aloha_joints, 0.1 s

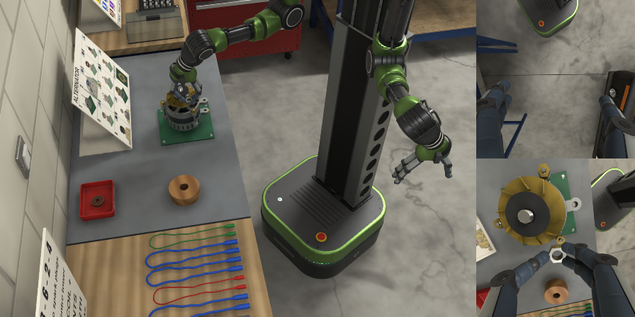R joints 4 -5 104 -22 -68 -143, 479 -282 188, -3 3 -100, -78 62 4, 16, tips 0 -17 145, 12 17 147, -12 16 147. L joints 51 -14 124 -42 -106 -101, 199 481 256, 0 0 -100, -81 59 0, 126, tips 0 75 145, 12 -74 147, -12 -74 147. Torso joints 831. Base. Camera 1175 893 1439, -40 -52 -76, -77 63 -3
[0.898, -0.249, 2.161, -0.731, -1.857, -1.763, 1.00, 0.000, 0.075, 0.145, 0.012, -0.074, 0.147, -0.012, -0.074, 0.147, 0.068, -0.085, 1.817, -0.378, -1.189, -2.489, 0.13, 0.000, -0.017, 0.145, 0.012, 0.017, 0.147, -0.012, 0.016, 0.147, 0.831, 0.000, 0.000, 0.000]

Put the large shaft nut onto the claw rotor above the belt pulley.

[0.898, -0.249, 2.161, -0.731, -1.857, -1.763, 1.00, 0.000, 0.075, 0.145, 0.012, -0.074, 0.147, -0.012, -0.074, 0.147, 0.217, -0.089, 1.917, -0.218, -1.200, -2.793, 0.01, 0.000, -0.003, 0.139, 0.012, 0.005, 0.142, -0.012, 0.004, 0.143, 0.831, 0.000, 0.000, 0.000]
